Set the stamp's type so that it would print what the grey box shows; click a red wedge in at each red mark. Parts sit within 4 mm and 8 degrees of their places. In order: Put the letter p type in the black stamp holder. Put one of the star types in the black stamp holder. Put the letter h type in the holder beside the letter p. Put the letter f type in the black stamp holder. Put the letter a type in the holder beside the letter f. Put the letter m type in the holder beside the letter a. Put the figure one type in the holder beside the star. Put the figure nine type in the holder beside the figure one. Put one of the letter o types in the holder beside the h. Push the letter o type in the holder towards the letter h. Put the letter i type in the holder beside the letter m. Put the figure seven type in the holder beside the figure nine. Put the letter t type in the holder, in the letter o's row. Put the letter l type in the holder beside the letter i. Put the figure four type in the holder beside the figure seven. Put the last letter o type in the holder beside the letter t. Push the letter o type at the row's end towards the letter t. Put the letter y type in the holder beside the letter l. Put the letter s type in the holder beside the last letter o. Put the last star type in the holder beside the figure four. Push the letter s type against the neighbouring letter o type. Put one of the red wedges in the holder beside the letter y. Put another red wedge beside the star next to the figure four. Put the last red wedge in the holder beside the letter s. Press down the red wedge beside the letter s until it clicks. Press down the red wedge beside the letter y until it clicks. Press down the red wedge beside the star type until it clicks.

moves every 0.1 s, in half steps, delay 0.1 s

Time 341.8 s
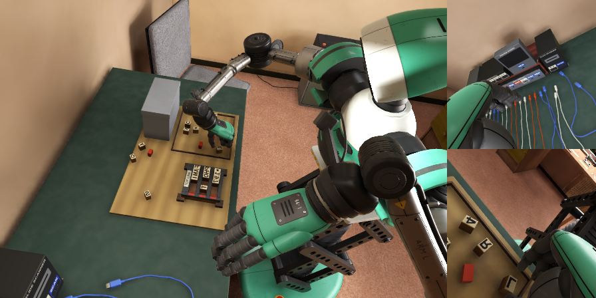C548 R523715448500600501597499523019t515523624i516570626m507544574r490541566l479539559e548649501 L528615306501600500598499519096t515512623i521394624m504394625r487393622l472396602e604622274

R500516500t500503500i500495500
R500510500t500503500i500495500
Rt500503500i500494500
Rt500503500i500494500
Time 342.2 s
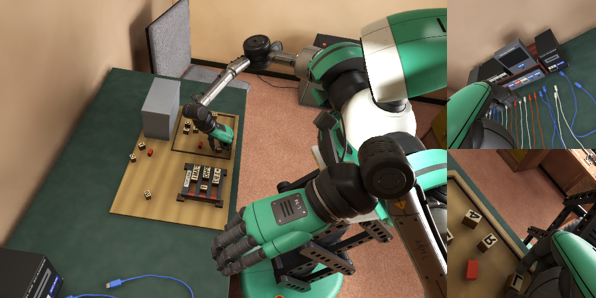C548 R523719448500600501597499523012t515527624i516564626m507544574r490541566l479539559e548651500 L528615306501600500598499519096t515512623i521394624m504394625r487393622l472396602e604622274

R501496497500502500500t499504500i500494500
R493488483500504500500t500503499i501496498
R480474461500510500500t500507498i501493497m500500498r500500498l500500498
R460454424500518500500t501512497i502489496m500500497r500500497
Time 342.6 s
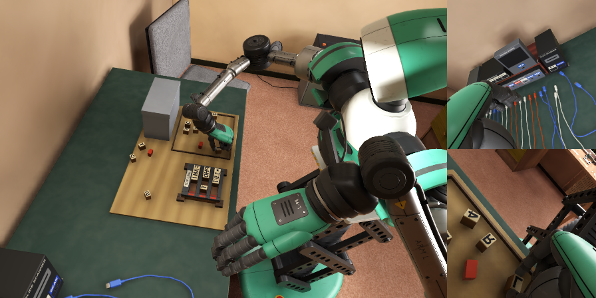C548 R523719448500600501598499522009t515528625i515561626m507544574r490541566l479539559e548651500 L528615306501600500598499519096t515512623i521394624m504394625r487393622l472396602e604622274

R445438391500524500500l501500497
R436440369500528500500m500500497r500500497l501501497e440492398
R433454363500530500500m500500497r500500497e445490386
R442474379499528503500m500500497l500500498e458490393
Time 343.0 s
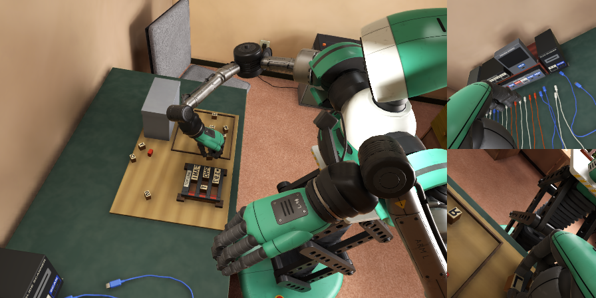C548 R514709430501600501600499509008t515529624i516560625m507544571r490540563l479539557e538651484 L528615307501600500598499519096t515512623i521394624m504394625r487393622l472396602e604622274

R455490404499522503500m500500497r500500497l500500498e473498410
R472500442499514503500
R487510475m500500497r500501497l500501498
R495524496
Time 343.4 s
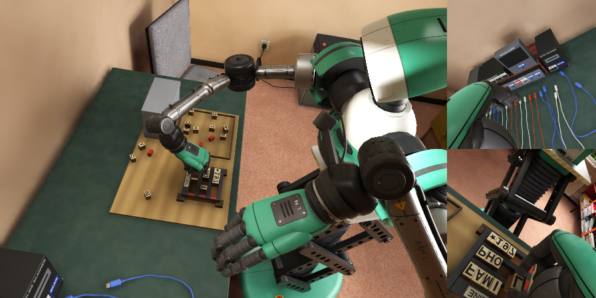C548 R503704406501600502599499490008t515529624i516560626m507544567r490540559l479540554e531650465 L527615306501600500598499519096t515512623i521394624m504394625r487393622l472396602e604622274

R500536500t502511497m500500497r500501498l500501498
R500534500
R500524500
R498512501m500501498r499501499l500501499
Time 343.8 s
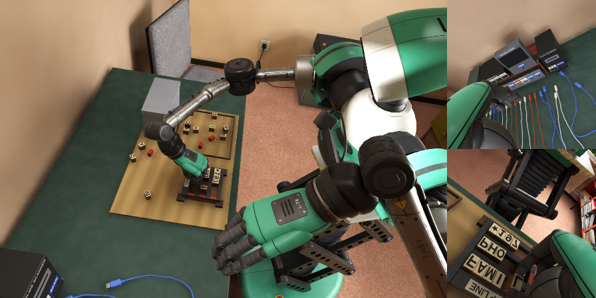C548 R502710405500600501599500489008t515529624i516560626m507544564r490541557l479541552e532652463 L528615307501600500598499519096t515512623i521394624m504394625r487393622l472396602e604622274

R501504502500502500500
hold
hold
R500500500
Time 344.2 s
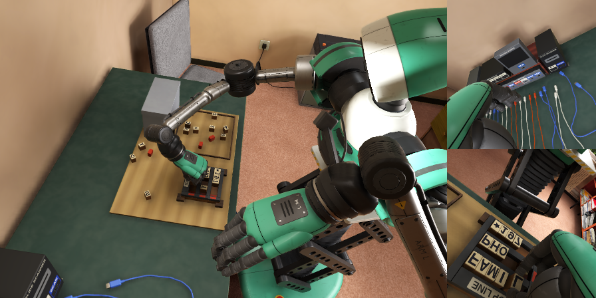C548 R502712405500600501599500488008t516529624i516560626m507545562r490542556l478542551e532653463 L528615306501600500598499519096t515512623i521394624m504394625r487393622l472396602e604622274

R501504502
R503508501
R504510503
R502510504
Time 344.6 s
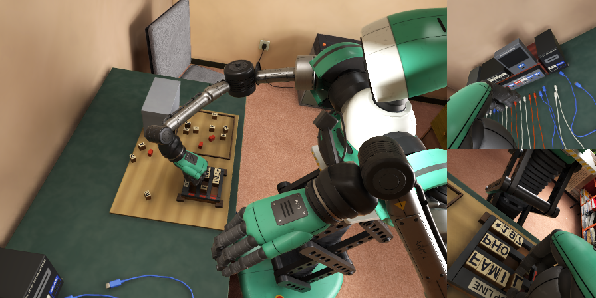C548 R503713405500600501599500488008t516529624i516560626m507545562r490542556l478542551e532653464 L528615306501600500598499519096t515512623i521394624m504394625r487393622l472396602e604622274

R501510502500502500500
R501510502
R501506502
hold
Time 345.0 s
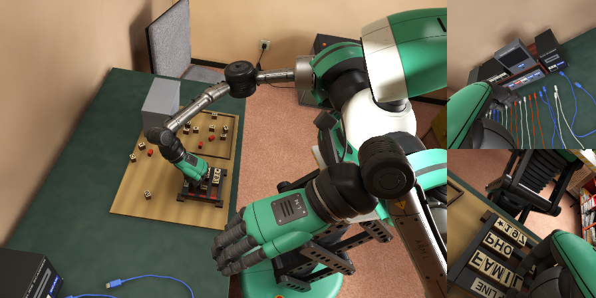C548 R503715406500600501599500488008t516529624i516560626m507545562r490542556l478542551e532654464 L528615306501600500598499519096t515512623i521394624m504394625r487393622l472396602e604622274

R500500500
hold
Rr500501499
Rt500505499i500495499
R500500500t500499500i500501500r500499500
Rr500499500
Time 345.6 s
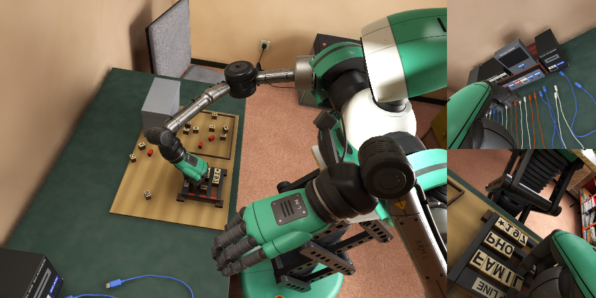C548 R503715406500600501599500488009t516529624i515561626m507545562r490543556l478542551e533654464 L528615306501600500598499519096t515512623i521394624m504394625r487393622l472396602e604622274

Rt500498500i500501500
R499498503t500498500i500502500
R499496507t500497500i500503500
R499490507t500492500i500511499m500500502r500498502l500499501
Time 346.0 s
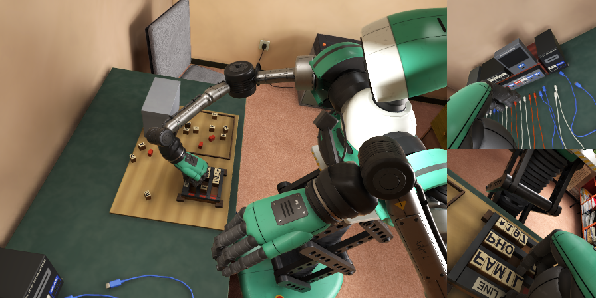C548 R503715406500600501599500488012t515527624i516563626m507545562r490542556l478542551e533654464 L528615306501600500598499519096t515512623i521394624m504394625r487393622l472396602e604622274

R500482504t500494500m500498507r500499506l501498505
R499480503t500497500i500507500m499500507l500498504
R502484504m499498508r500500504l501499506
R507488519502508499500m499500506r500500502
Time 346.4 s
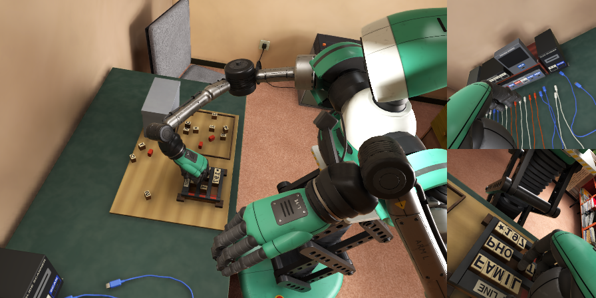C548 R502712407500600501599500488022t515521624i516573625m506544569r490540561l478540555e532653465 L528615306501600500598499519096t515512623i521394624m504394625r487393622l472396602e604622274

R517490541504520500500r500500502l501500504e511494555
R529494577508536498500i499500500r500500502l500500502e527494594
R542498611512550496500r500500502e548492626
R551500633512560494500r500500502e570490642
